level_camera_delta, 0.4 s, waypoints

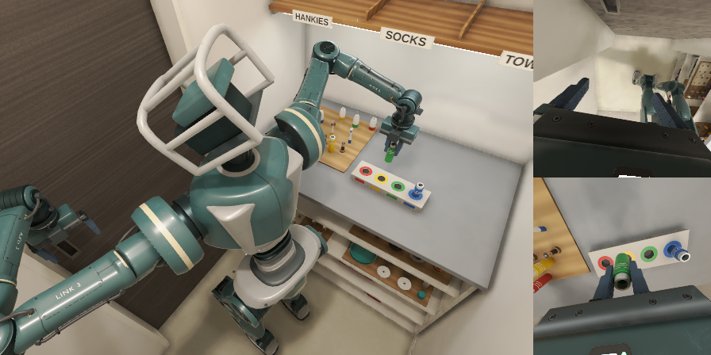R 388 785 760, -1 100 1, 77 1 -64, 27. L -592 692 382, 0 100 0, 72 0 70, 110. Base. Camera 943, -7 76 64, 100 9 0

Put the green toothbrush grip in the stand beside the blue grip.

R529533435500501500490 L500500500 B500500500
